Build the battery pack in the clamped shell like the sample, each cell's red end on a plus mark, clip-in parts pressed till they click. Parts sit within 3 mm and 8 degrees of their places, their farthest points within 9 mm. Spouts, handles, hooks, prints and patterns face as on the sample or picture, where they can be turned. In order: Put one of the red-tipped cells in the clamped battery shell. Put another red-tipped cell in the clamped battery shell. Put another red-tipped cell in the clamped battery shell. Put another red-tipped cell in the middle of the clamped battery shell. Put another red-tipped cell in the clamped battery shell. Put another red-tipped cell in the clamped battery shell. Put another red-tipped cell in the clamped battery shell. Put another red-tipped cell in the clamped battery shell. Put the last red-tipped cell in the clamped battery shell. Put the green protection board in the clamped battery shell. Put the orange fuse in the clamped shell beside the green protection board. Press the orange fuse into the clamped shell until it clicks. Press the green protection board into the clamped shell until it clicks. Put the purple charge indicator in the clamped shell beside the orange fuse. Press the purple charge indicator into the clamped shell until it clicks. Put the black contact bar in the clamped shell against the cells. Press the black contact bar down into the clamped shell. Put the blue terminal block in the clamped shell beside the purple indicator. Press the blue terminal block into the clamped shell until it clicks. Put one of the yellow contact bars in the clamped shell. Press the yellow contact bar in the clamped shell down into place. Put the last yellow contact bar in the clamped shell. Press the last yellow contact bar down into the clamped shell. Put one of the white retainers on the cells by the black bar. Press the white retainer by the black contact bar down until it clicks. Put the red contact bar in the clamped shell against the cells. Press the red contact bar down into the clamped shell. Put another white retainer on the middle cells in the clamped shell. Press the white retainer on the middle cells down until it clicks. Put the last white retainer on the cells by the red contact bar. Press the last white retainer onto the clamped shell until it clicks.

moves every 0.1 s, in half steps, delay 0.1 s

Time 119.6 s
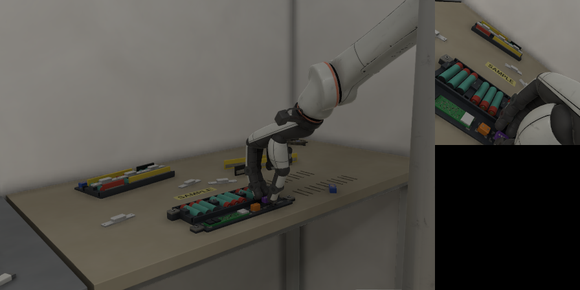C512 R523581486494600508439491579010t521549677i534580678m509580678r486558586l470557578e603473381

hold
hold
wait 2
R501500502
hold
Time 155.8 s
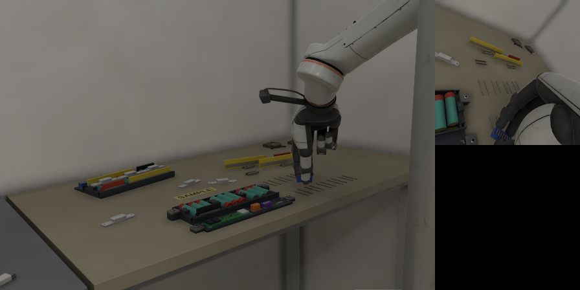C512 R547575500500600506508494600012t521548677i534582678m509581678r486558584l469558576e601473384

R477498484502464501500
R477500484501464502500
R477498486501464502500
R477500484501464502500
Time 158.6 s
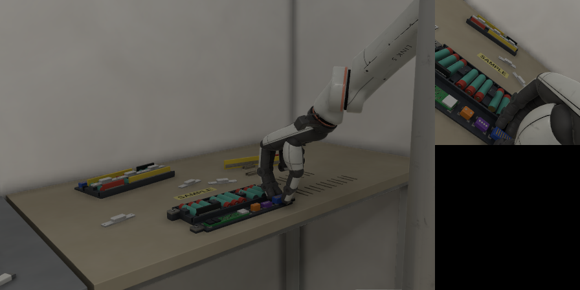C512 R532583493494599509437489577012t521548677i534582678m509580678r486559584l469558576e600473384

Rt500499500i500500499m500501500
R502498499i500501500
R502492499t500498500i500502500m500502500
R502486499t500497500i500502500m500502500
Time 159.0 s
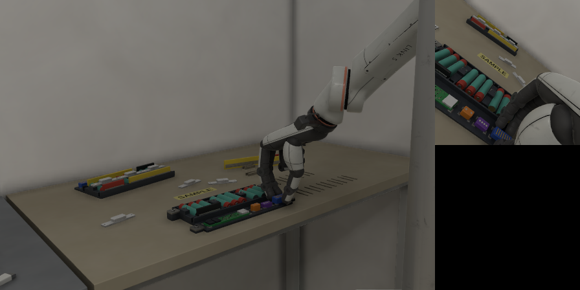C512 R532583493494599509437489577015t521546677i534584678m510582678r486559584l469558576e600473384

R500484500i500502500m500502500
R500488500t501500500m500504500r500499503l500499502
Rt501502500m500503500r500497505l501497504
R502496499r500497505l501498504
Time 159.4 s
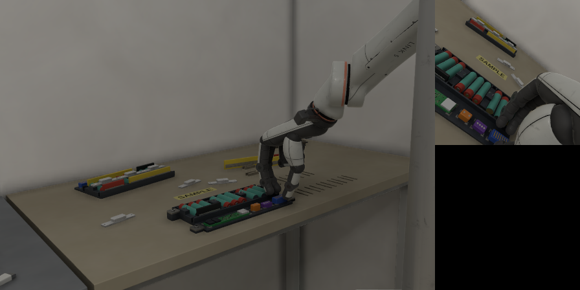C512 R532581493494599509437489577020t521545677i534585678m510586678r486558585l469557577e600473382

Rr500498504l501498504
Rm499500500r500500503l501500502
R500498500498500501500t500505500i500497500m499496500r500501504l500500504
R498498501493502498500t500507500i500495500m500494500
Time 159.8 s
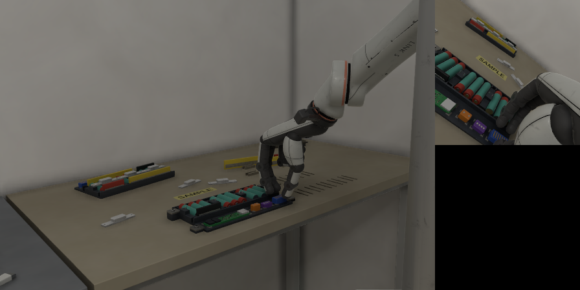C512 R532581492494599509437489577018t521546677i534586678m509586678r486556591l470555582e601473382

R499498502490504493500t500507500i500495500m500494500
R501498502489504491500t500506500i499494500m500494500
R501496502492504494500t500506500i499494500m500494500
Rt500506500i500494500m500494500
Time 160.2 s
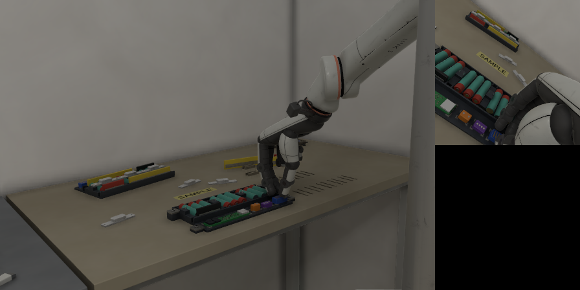C512 R532580493499600502438498579003t522555677i534579678m509578678r486557593l469555584e599472385

R502500499499500498500t500505498i500498499m500498499
R502510499t501515494i499493497m499493496r500501498l501501498
R502520499t502525490i497488495m499488494r500500496l501501496
R503526497t503529488i496485494m499486493r500500496l502501496
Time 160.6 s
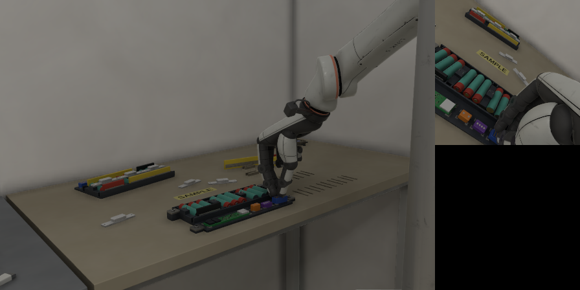C512 R531581493499600501439499579000t521561676i534574677m509573677r486558592l470556583e599472386

R503534497t503524491i497488496m499490495r500500496l501501496
R503542497t502518494i498491497m499493497r500500496l501501497
R503546497t501513496i499493498m500495498r500501496l500501497
Rt500508497i499496498m500498499
